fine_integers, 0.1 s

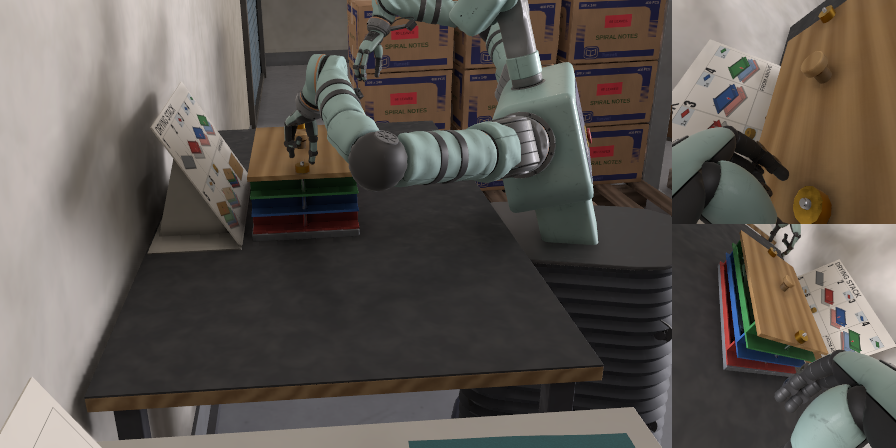R 516 -365 1048, 1 0 -100, 43 90 0, 45, tips 13 11 105, 17 68 105, 3 68 105. L 524 185 996, 0 0 -100, -87 49 0, 31, tips 13 -10 104, 13 -69 105, 6 -37 62. Base. Camera 47 1515 1444, 27 -88 -39, -96 -28 -3
51588,-36548,104804,6904,30597,54,4469,1251,1063,10464,1732,6767,10548,348,6817,10528,52445,18543,99633,-15889,27078,19,3058,1275,-981,10443,1276,-6912,10517,552,-3687,6215,0,0,0

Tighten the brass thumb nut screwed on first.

51576,-36561,104805,6906,30605,42,4502,1261,1012,10466,1736,6731,10548,345,6845,10523,52240,18795,101386,-15895,27074,19,3313,1274,-781,10443,1276,-7112,10517,554,-3688,6227,-28,-2,3
